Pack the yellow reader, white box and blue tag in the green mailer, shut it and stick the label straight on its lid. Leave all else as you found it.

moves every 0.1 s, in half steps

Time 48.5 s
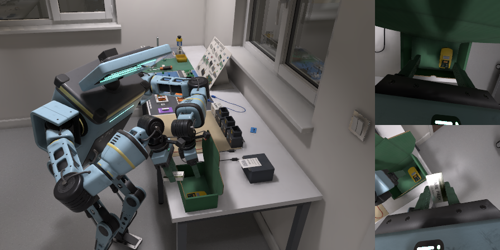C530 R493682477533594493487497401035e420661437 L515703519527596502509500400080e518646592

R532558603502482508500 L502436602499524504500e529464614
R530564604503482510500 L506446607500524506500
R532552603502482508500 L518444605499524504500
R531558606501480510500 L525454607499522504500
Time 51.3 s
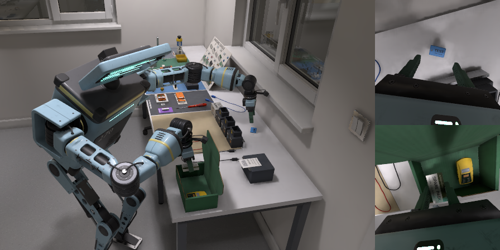C530 R508713527519598504519500402035e450676467 L598718645518598495474500403080e513658666

L500500500
hold
R500504500
R498524494
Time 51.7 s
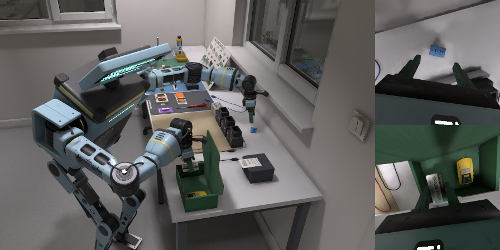C530 R508713527519598504519500402035e450676467 L598718645519598495474500403080e513658666

R498546488
R499566490500498500500e486526494
R501578496
R501572497
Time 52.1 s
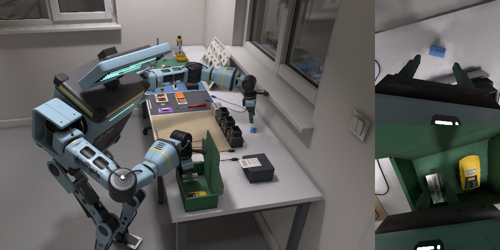C530 R508729526518598504520500402035e447682466 L598718645519598495474500403080e513658666

R499558498
R500538500
R500522500
R500510500
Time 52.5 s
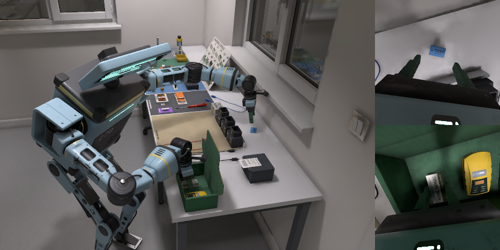C530 R508736525518598504520500402035e445686467 L598718645519598495474500403080e513658666

hold
hold
hold
L504528499
L510556497
